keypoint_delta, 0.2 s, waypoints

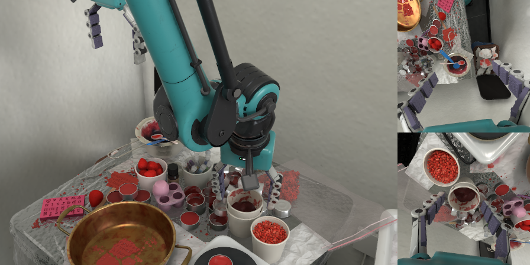R 89 543 582, 5 98 20, -97 0 26, 83. L -169 364 819, 0 100 0, -79 0 62, 116. Camera 629, 0 57 82, 100 0 0

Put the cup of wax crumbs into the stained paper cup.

R510474488497501510493500490 L499500500501499500501499500
